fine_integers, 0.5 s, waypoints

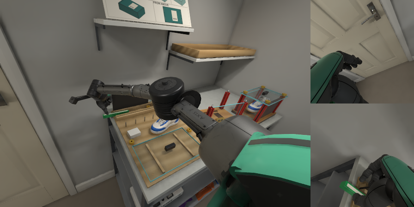R 733 -277 58, -3 -25 -97, 96 -28 4, 14, tips 15 26 124, 15 67 125, 6 43 74, -10 40 66, -22 39 60. L 445 286 371, 0 1 -100, -100 0 0, 96, tips 15 12 123, 21 -106 124, 4 -106 125, -13 -107 122, -28 -104 102. Base. Head -42 26. Camera 128 -61 492, 61 -60 -52, -66 -75 9
73299,-27725,5753,23622,17538,-2626,1439,1464,2574,12434,1542,6690,12505,634,4335,7400,-989,4007,6598,-2166,3920,5973,44468,28557,37051,-22208,22173,68,9600,1505,1203,12307,2108,-10567,12423,400,-10621,12530,-1251,-10690,12154,-2811,-10438,10222,0,0,0,-7279,4513

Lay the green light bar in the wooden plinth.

73304,-27703,3073,23624,17534,-2623,1453,1450,2579,12437,1526,6725,12509,629,4331,7405,-995,4008,6604,-2147,3921,5982,44469,28547,37055,-22209,22173,68,9600,1505,1203,12307,2108,-10567,12423,400,-10621,12530,-1251,-10690,12154,-2811,-10438,10222,1,3,3,-7276,4513
